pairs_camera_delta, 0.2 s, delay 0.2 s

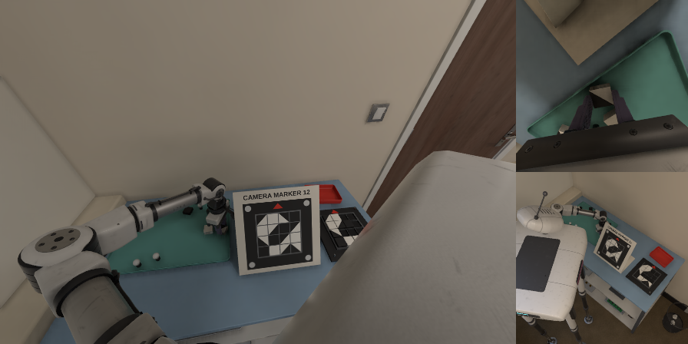R -156 238 738, 0 80 60, -27 58 -77, 35. Base. Head -40 37. Camera 663, 0 -80 -60

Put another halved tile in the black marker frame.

position x=+1 y=-17 z=-10 grip=-35
